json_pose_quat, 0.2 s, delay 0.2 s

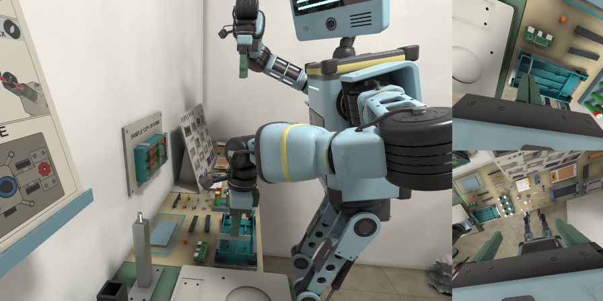R 364 21 446, 0 0 -100, 0 -100 0, 110. L 339 416 81, 7 1 -100, 16 -99 0, 1. Base. Camera 299 941 458, 12 -94 -31, -99 -14 3
{"right": {"position": [0.364, 0.021, 0.446], "rotation": [0.000, 1.000, 0.000, 0.001], "gripper": 0.110}, "left": {"position": [0.339, 0.416, 0.081], "rotation": [0.000, -0.996, -0.078, -0.035], "gripper": 0.001}, "base": [0.000, 0.000, 0.000]}

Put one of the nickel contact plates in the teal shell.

{"left": {"position": [0.330, 0.434, 0.071], "rotation": [-0.002, -0.999, -0.023, -0.036], "gripper": 0.000}}
